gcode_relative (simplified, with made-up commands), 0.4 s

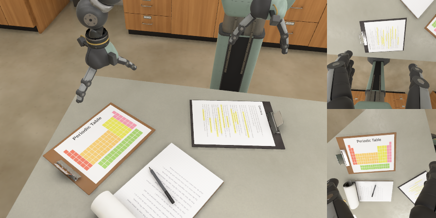R 625 -465 219, 0 0 -100, -88 47 0, 126, tips 0 -102 125, 23 102 129, 0 102 129, -23 102 129. L 485 -28 327, 0 0 -100, 0 -100 0, 126, tips 0 76 145, 23 -74 147, 0 -74 147, -23 -74 147. Camera 1222 -184 781, -68 -12 -73, -17 99 0

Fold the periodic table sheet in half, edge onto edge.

T1 G91 G1 X8.2 Y-3.5 Z-24.4 A-0.3 B-0.5 C0.0 S126.1
